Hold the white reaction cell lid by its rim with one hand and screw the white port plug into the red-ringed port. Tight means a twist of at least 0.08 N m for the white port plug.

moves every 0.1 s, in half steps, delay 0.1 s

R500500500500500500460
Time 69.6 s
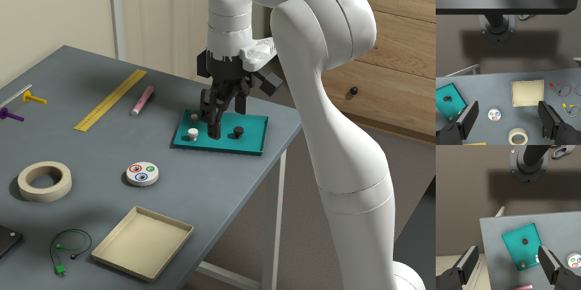C536 R546694603500600500447500415085e623601609 L506679514500600500447500415086e530594440

R496502500500500500460 L500504500500492500500
R491504500500502500460 L502508504499478498500
R484506499500504500500 L504512505498464496500
R479508498500504500467 L505516506498454496500
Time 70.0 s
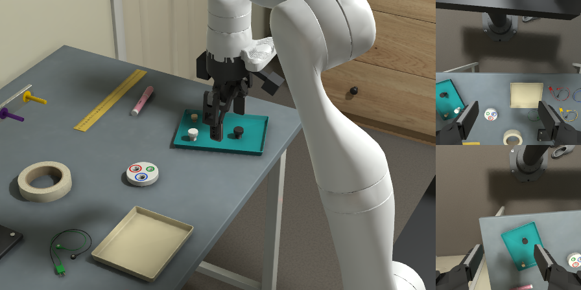C536 R544695603500600500446500416062e621602610 L506681515501600500462500408086e530594441

R475510498500504500500 L505518506498448496500
R467514500500508500500 L506518508500446496500
R462516498500508500500 L504518509500446496500
R457516498500508500500 L504518509502446495500
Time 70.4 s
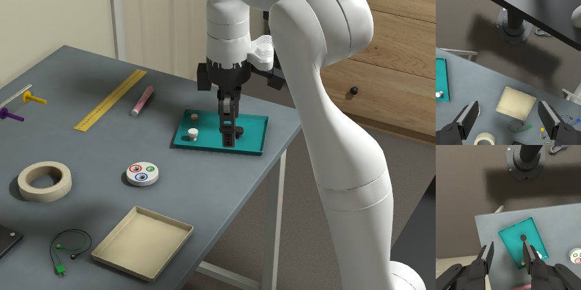C536 R537698603500600500442500419043e614605612 L507685517504600500502500400086e530595444

R456518496500510500500 L506518508502446495500
R456518496501510502500 L505516506502446495500
R455516498501508502500 L506518508502446495500
R455516498501508502500 L504518509502446495500
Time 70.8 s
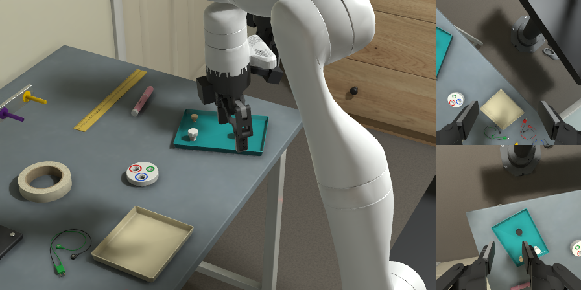C536 R529701602500600500437500422043e607609612 L508688518508600503538500407086e531595444

R457520498500508500500 L504518509503446497500
R456518496500510500500 L504516509505446497500
R455518498500510500500 L502518510507446497500
R455516498501508502500 L501520511506446495500
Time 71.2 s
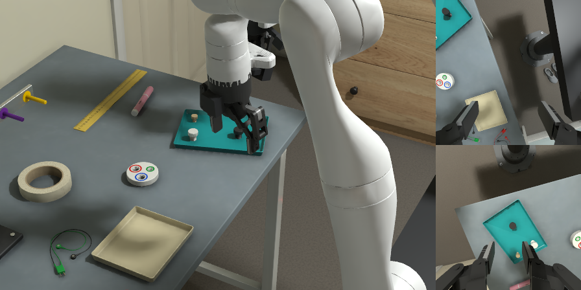C536 R519705601501600500432500427043e597614612 L509692520508599509573500431086e533594444

R457518498501508502500 L500520513506446495500
R457518498500510500500 L498520514509446496500
R457520498500510500500 L492522517512448497500
R457520498501508502500 L489524520514448498500
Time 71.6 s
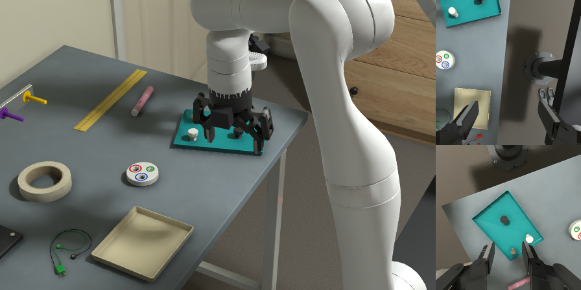C536 R509709601501600499427500432043e587621611 L509697523507598517594499467086e536593443

R457518498501508502500 L485526525517448499500
R457520498502510499500 L479526527520448500500
R459522497500510500500 L474528530522452501500
R463522495500508500500 L471528533524458504500
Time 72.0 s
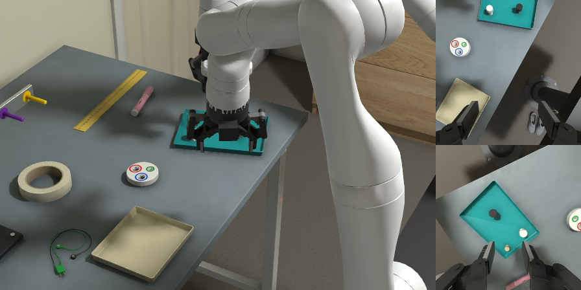C536 R500713601501600500422500437043e578627608 L505703529499595531600499506086e539592442

R466518502501508502500 L466528536525462506500
R471518498501506502500 L463524535526470508500
R476516500501504502500 L462524533525478511500
R479516497500504500500 L463524535523480512500
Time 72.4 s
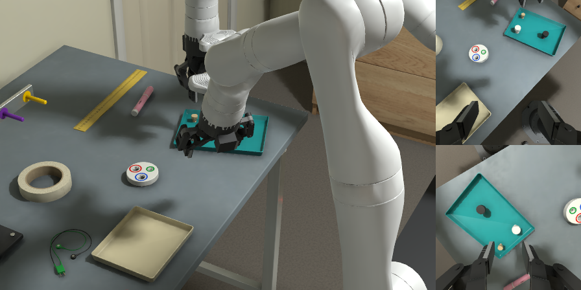C536 R493717600500600500419500442043e571634606 L497709537485588545595500532086e539593444

R482516499500506500500 L460524534522482510500
R485518500 L462522533523486512500
R487516500501504502500 L461520531521488512500
R488518499 L463522535521490512500
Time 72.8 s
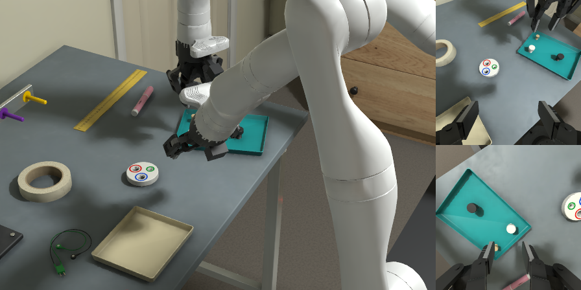C536 R489722600500600500417500445043e567639604 L487715545471576557589500545086e534595451

R488514499500504500500 L460522534521488512500
R494514501 L461526531521486512500
R498518501500502500500 L461524531520486515500
R500518500 L465526529520486515500e487536577
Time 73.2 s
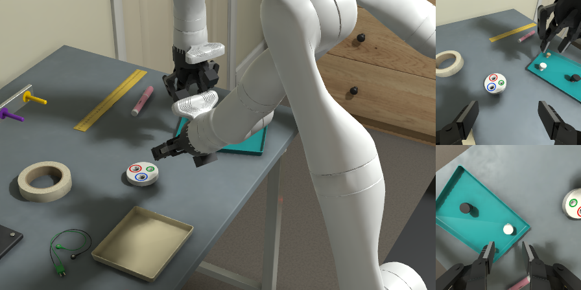C536 R487725600501600500416500446043e565641603 L480719551460565564585499553086e529599459

R500516500501502502500 L463526530520484515500e500544590
R498514501 L463534530517480514500e514554608
R500514500500502500500 L461538529516474517500e528566619
R500516500 L464538527516472517500e543574623
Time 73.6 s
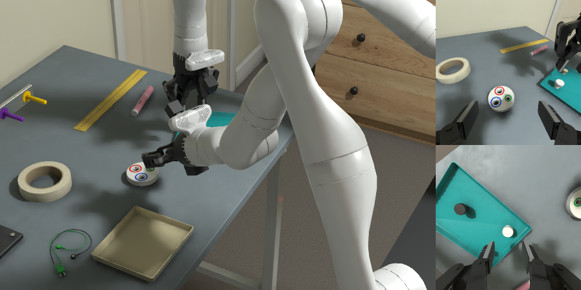C536 R487728600500600500415500448043e565642604 L471725558445552566577499564086e528609477

R500514500500502500500 L472540520511472515500e561576615
R500512500 L478540514508470514500e579576605
R500510500 L483534512508472512500e578572588
R500510500 L489528509504476509500
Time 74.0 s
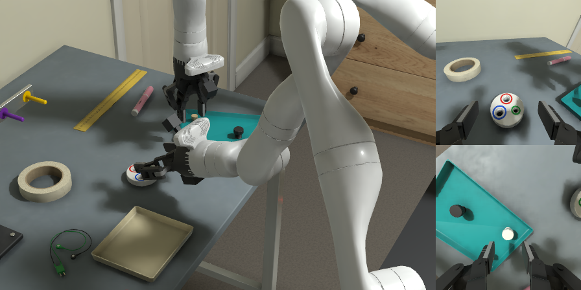C536 R487731600500600500414500449043e565643605 L465733561428540556561499579086e539624501

R500506500500502500500 L492518506503484507500
L499510503
L499504498498498501500
hold
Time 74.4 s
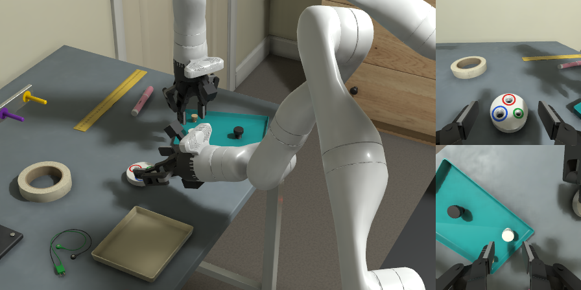C536 R487732600500600500414500449043e564643605 L464737562421536550554500584086e547633510

hold
R500510500 L495512504
R502522499 L493524508
R503536501 L488536508
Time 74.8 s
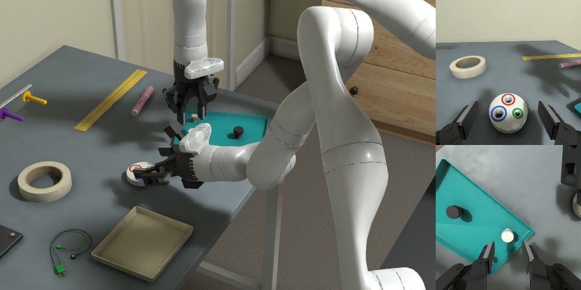C536 R487734600500600500414500449043e564643605 L463738563422537550554500584086e547633510

R500538500 L487536510
R500530500 L488530508
R500520500498498501500 L492520506
hold
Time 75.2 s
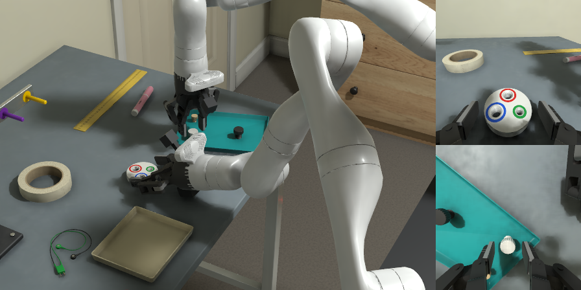C536 R487741600500600500414500449043e564646606 L461745565421537550554500584086e544641515

R500504500500500500500
hold
hold
R501500502500500500472 L500500500500498500475
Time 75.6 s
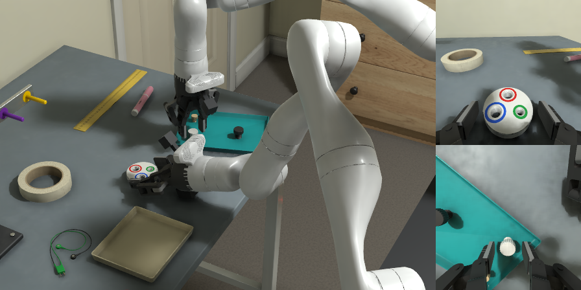C536 R487742600500600500414500449043e564646607 L460746565421537550554500584086e544641515

hold
hold
hold
hold
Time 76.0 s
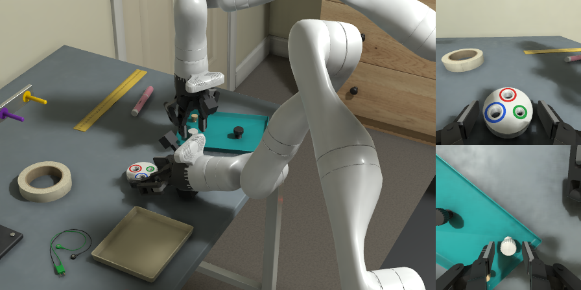C536 R487742600500600500414500449042e564646607 L460746565421537549553500585080e545641515

hold
hold
hold
R500496500 L500500500
R500480500500502500500 L506488499
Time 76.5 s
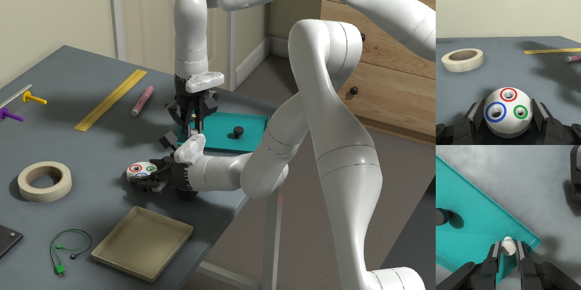C536 R487742600500600500414500449023e564646607 L460746565421537549553500585070e545641515

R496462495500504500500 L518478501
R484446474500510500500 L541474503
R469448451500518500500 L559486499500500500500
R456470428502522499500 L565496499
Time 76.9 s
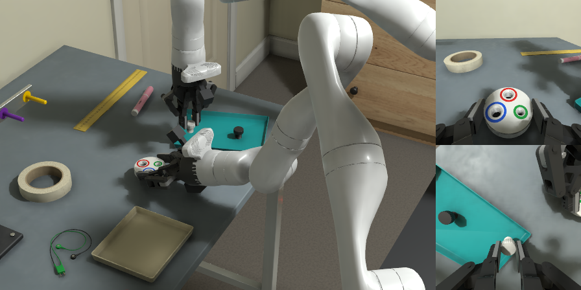C536 R485733596500600499411499454023e563644604 L467742565421537549553500585069e548638513

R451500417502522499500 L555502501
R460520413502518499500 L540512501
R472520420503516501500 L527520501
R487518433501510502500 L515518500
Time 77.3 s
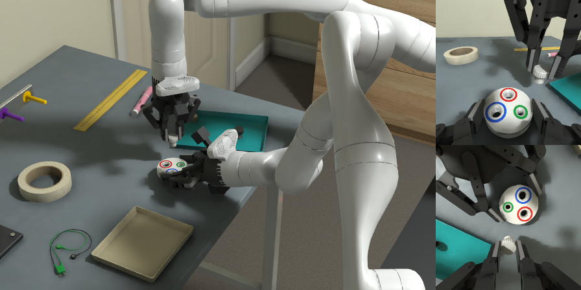C536 R476732579500600500405500468023e554652588 L478743565421537549553500585069e557637514

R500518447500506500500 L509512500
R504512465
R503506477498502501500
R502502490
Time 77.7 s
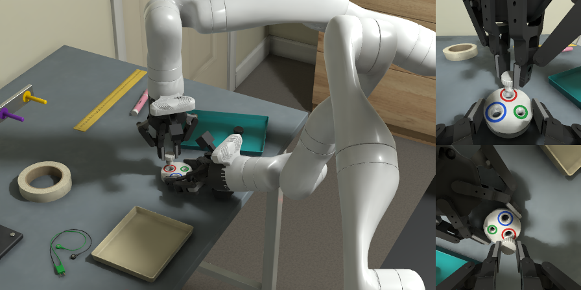C536 R475735568500600500404500472023e552653581 L479746565421537549553500585070e559640516

R501502497
hold
hold
R499506503
R496510506
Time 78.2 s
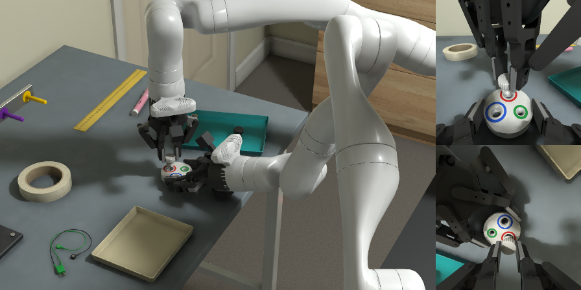C536 R475736567500600500404500473023e553652581 L479746565421537549553500585069e559640516

R499512507
R499508503
R500504500
R499506498
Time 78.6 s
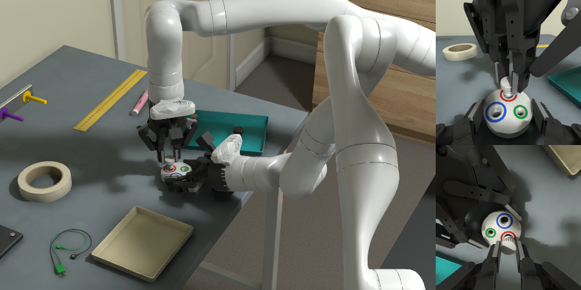C536 R475738568500600500404500473023e552653582 L479746565421537549553500585069e559640516

R500508500
R500506500502504499500
R502502499502522499500e500502504
R502502499500542500500e502500504
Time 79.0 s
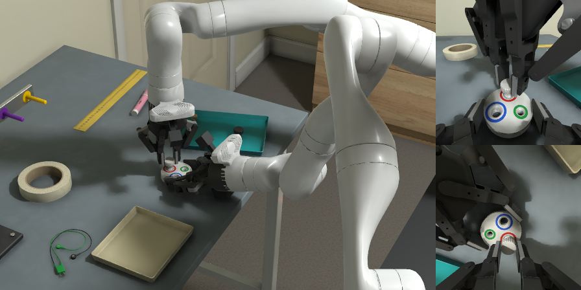C536 R475739568500600500403500476023e552654581 L479746565421536549553500585070e559640516

R503502501500552500500
R502502499500552500500
R502502499500552500500
R500502500500552500500
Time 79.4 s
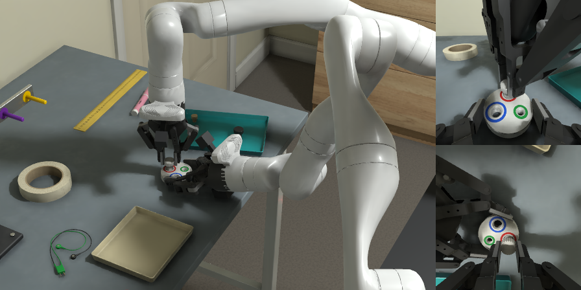C536 R475739568500600500401500515023e552653582 L479746565421536549553500585069e559640516

R500502500500552500500
R500502500500552500500
R500502500500552500500
R500502500500552500500
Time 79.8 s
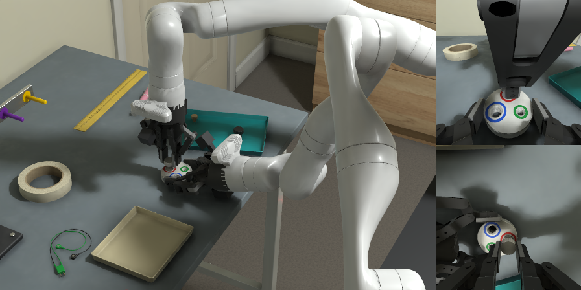C536 R475739568500600500418500557023e553652580 L479746565421537549553500585069e559640516

R500502500500552500500
R500502500500550500500
R500502500500552500500
R500502500500552500500
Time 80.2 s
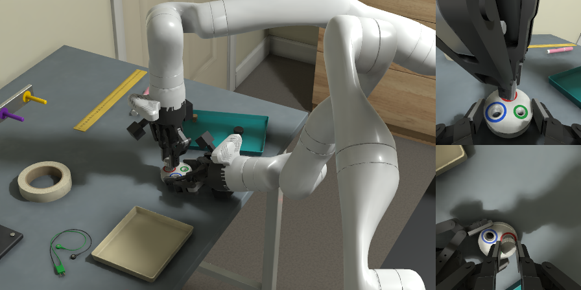C536 R476739568500600500442500582023e553651579 L479746565421537549553500585069e559640516

R500502500500552500500
R500502500500552500500
R500502500500552500500
R500502500500552500500
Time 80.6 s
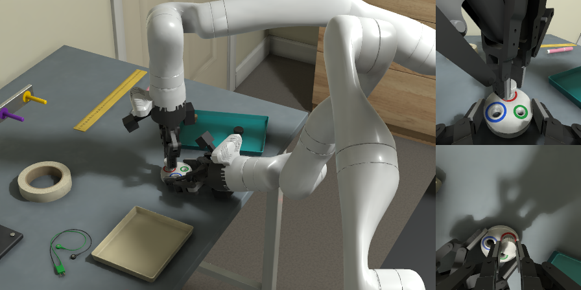C536 R476739568500600500484500599023e553650578 L479746565421537549553500585069e559640516

R500502500500552500500
R500502500500552500500
R498502501500552500500e498502501
R498502501500552500500
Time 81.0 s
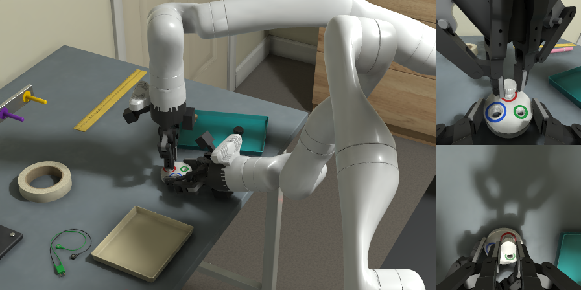C536 R476739567500600500519500598023e553649576 L479746565421536549553500585069e559640516

R498502501500552500500
R498502501500552500500
R498502501500552500500
R498502501500552500500
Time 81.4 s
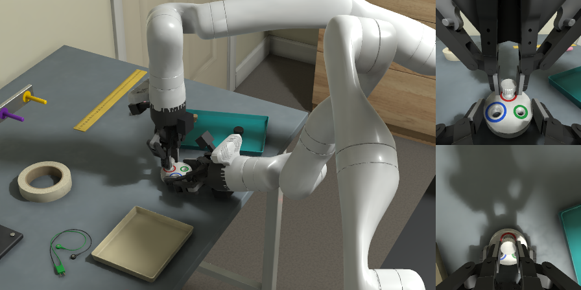C536 R476739567500600500561500580023e553649575 L479746565421537549553500585069e559640516

R498502501500552500500
R498502501500552500500
R498502501500550500500
R498502501500552500500
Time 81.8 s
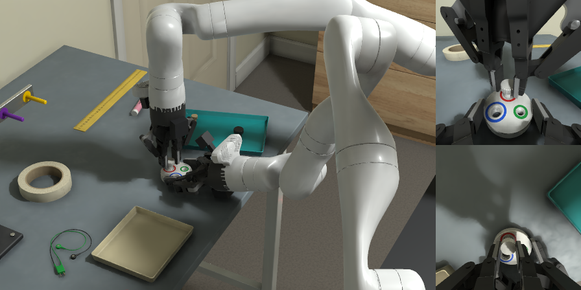C536 R475739567500600500587500550023e553649574 L479746565421536549553500585069e559640516

R498502501500552500500
R498500501500552500500
R498500501500552500500
R499500503500552500500
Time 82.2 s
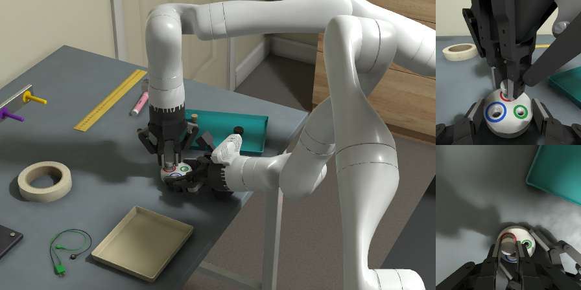C536 R475739567500600499599500516023e553649572 L479746565421536549553500585069e559640516

R499500503500552500500
R499500503500552500500
R498500501502552499500
R498500501500552500500
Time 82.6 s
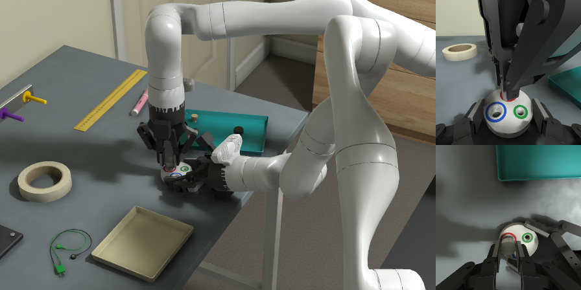C536 R475739567500600499597500476023e553649571 L479746565421536550553500585069e559640516

R498500501501552502500
R498500501500552500500
R498500501500550500500
R499500503500550500500
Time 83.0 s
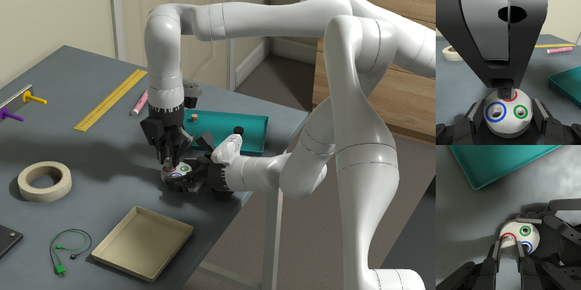C536 R475739567500600500577500436023e553649569 L479746565421536550553500585069e559640516

R501500502502552499500
R501500502502548499500
R501500502500530500500
hold
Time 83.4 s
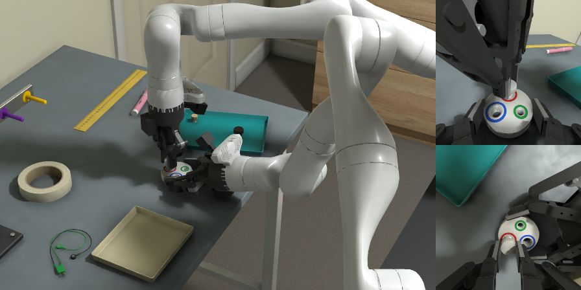C536 R475739567500600500553500415023e553649568 L479746565421536550553500585069e559640516

hold
R500500500500500500510
R500500500500500500508
hold
hold
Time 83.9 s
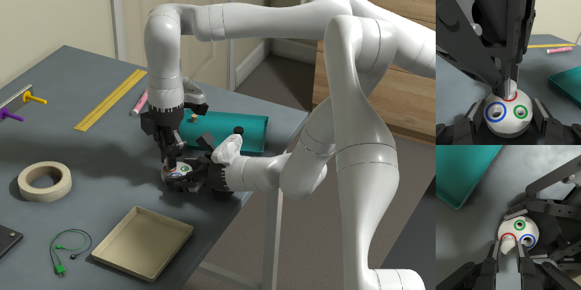C536 R475739567500600500552500414025e553649568 L479746565421536550553500585069e559640516

hold
hold
R499500498500496500500
R500500500500480500500
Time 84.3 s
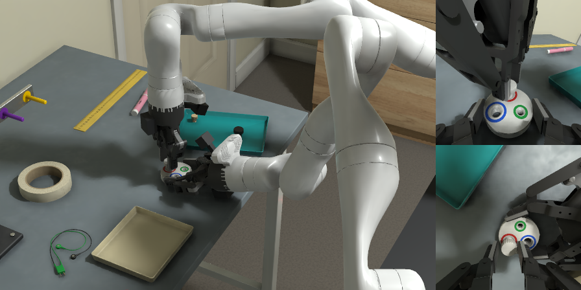C536 R475739567500600500552500415031e553649568 L479746565421536549553500585069e559640516

R503498501502464499500
R503498503502454499500
R503496501500448500500e501498513
R501498502500446500500e500500515
